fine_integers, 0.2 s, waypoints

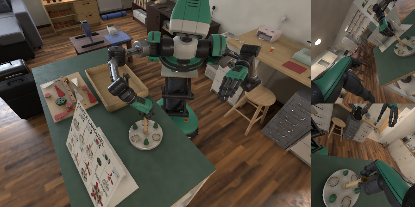R 605 -216 187, 1 0 -100, -2 100 0, 8, tips 15 33 125, 24 56 125, 6 56 125, -10 40 66, -22 39 59. L 556 149 309, 42 -6 -90, -65 67 -35, 96, tips 15 12 123, 21 -106 124, 4 -106 125, -13 -107 122, -28 -104 102. Base. Camera 1109 -155 834, -67 -2 -74, -5 100 2
60543,-21564,18750,-275,31345,-50,785,1524,3285,12471,2407,5582,12542,636,5559,12545,-1007,4034,6573,-2157,3857,5904,55630,14871,30938,-10952,25199,-3287,9600,1505,1198,12309,2110,-10568,12423,398,-10621,12529,-1255,-10690,12154,-2813,-10439,10221,0,0,0

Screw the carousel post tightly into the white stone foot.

60550,-21581,18755,70,31349,-52,0,1726,5209,11794,2204,4873,12248,537,4895,12153,-1007,4034,6328,-2062,3953,5607,55635,14863,30938,-10950,25199,-3285,9600,1502,1195,12310,2112,-10562,12425,398,-10616,12531,-1257,-10692,12153,-2813,-10436,10223,-2,-11,0
